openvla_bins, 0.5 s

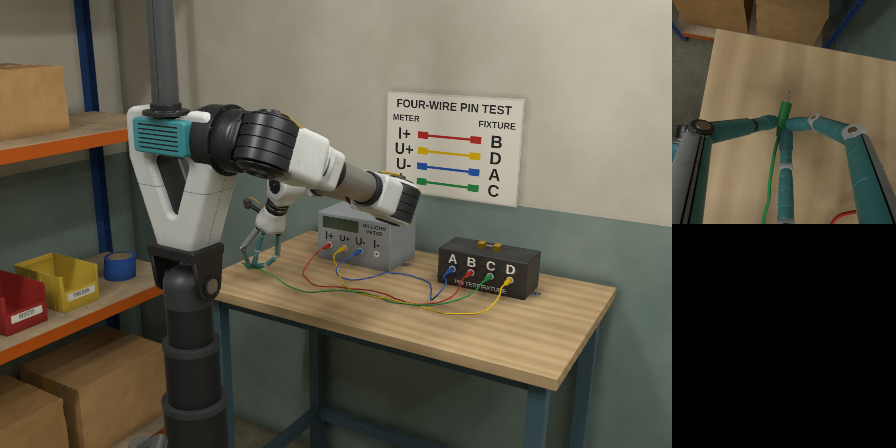R -230 115 1963, -35 75 56, 79 -8 60, 5, tips 0 -14 199, 6 4 199, -2 4 196. Base. Camera 716, 0 -96 -28

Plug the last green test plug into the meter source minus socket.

208 111 126 129 198 150 30 128 128 128 128 128 128 128 128 128 128 128 128
